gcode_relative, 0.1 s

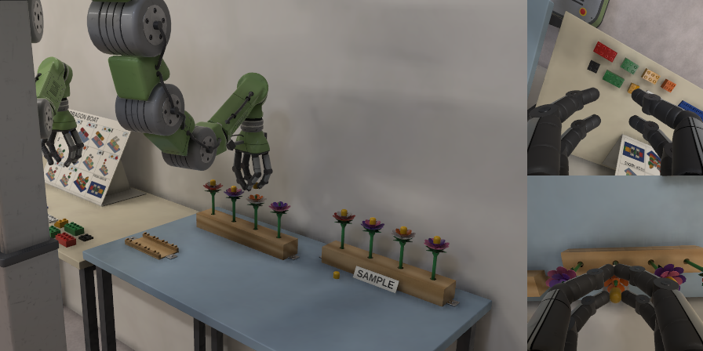R 551 -96 960, 0 0 -100, 7 100 0, 0, tips 18 -7 146, 18 6 146, -18 14 146, -18 -14 146. L 333 441 976, 0 0 -100, -38 93 0, 36, tips 18 26 147, 18 -26 147, -18 -25 147, -18 26 147. Base. Camera -650 -1084 1453, 75 59 -29, 62 -78 1

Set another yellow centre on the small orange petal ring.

T1 G91 G1 X0.1 Y0.2 Z-7.1
